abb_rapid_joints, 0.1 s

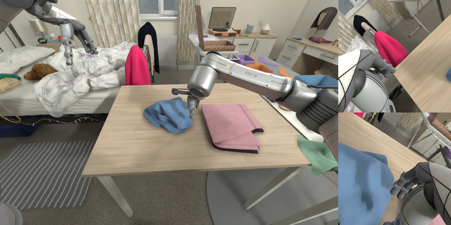R joints 80 38 -61 97 -127 89 -108, 638 -7 853, 0 0 -100, 100 0 0, 53, tips 13 16 134, 25 85 135, 6 86 135, -11 86 131. L joints 59 79 -13 116 82 -102 45, 575 400 1106, 0 0 -100, -100 0 0, 104, tips 9 10 133, 25 -112 135, 6 -113 135, -11 -113 131. Torso joints 549. Base. Camera 139 16 1257, 75 13 -65, 16 -99 0
T_ROB_R: MoveAbsJ [80.3,37.5,-60.9,97.1,-127.2,88.7,-108.4], vmax, fine, tool0;
T_ROB_R: g_MoveTo 53.0;
T_ROB_R: Set_thumb [13.0,16.4,134.0];
T_ROB_R: Set_index [24.7,85.1,135.0];
T_ROB_R: Set_middle [6.4,85.9,135.3];
T_ROB_R: Set_ring [-11.2,86.1,131.4];
T_ROB_L: MoveAbsJ [59.4,78.9,-13.2,116.2,81.7,-102.5,45.1], vmax, fine, tool0;
T_ROB_L: g_MoveTo 103.7;
T_ROB_L: Set_thumb [8.8,9.9,133.1];
T_ROB_L: Set_index [24.9,-112.5,134.8];
T_ROB_L: Set_middle [6.5,-112.6,135.3];
T_ROB_L: Set_ring [-11.4,-113.3,131.3];
Set_torso [549.4];
Set_base [0.0,0.0,0.0];

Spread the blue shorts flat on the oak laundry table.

T_ROB_R: MoveAbsJ [79.2,37.4,-61.7,97.4,-128.2,87.9,-107.7], vmax, fine, tool0;
T_ROB_R: g_MoveTo 53.3;
T_ROB_R: Set_thumb [12.8,16.1,134.0];
T_ROB_R: Set_index [24.7,85.0,135.3];
T_ROB_R: Set_middle [6.4,85.3,135.4];
T_ROB_R: Set_ring [-11.3,85.9,131.3];
